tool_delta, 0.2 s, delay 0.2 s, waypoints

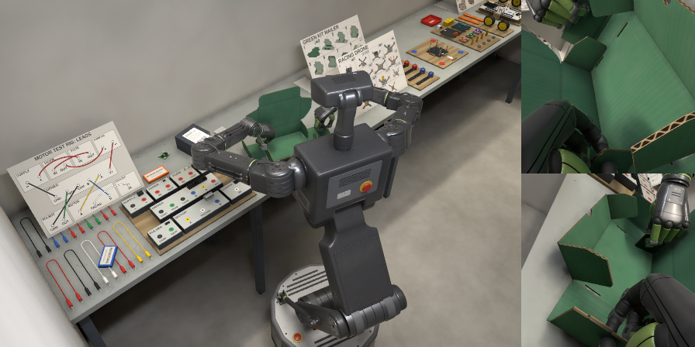R 244 1319 1643, -3 100 -2, -93 -4 -37, 0, tips 18 37 105, 20 51 105, 6 45 70, -10 40 61, -21 39 54. L -25 1336 1582, -19 92 34, -84 3 -54, 0, tips 18 -37 105, 19 -52 107, 7 -45 61, -10 -43 56, -22 -42 51. Base. Camera 2212, -2 69 72, 100 3 0

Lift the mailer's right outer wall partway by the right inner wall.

R498500502500500500500t502519488i503486490m500500494r500501497l500501497 L498499502t502479487i503518487m500500502r500501500l500500500 B500500500
